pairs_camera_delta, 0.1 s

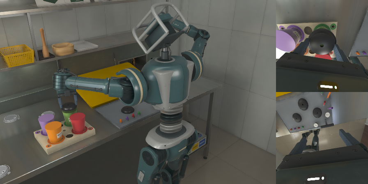R 158 -312 1738, 2 90 43, 77 -29 57, 110. L -435 78 1555, 2 90 43, 91 -19 36, 82. Base. Camera 902, -2 -90 -43

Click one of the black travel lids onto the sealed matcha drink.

R: position x=+0 y=+0 z=+0 | L: position x=+0 y=+10 z=+6 rotation rx=+0.2 ry=-0.1 rz=+0.0 grip=-5 | base forward=+0 left=+0 turn_left=+0.0
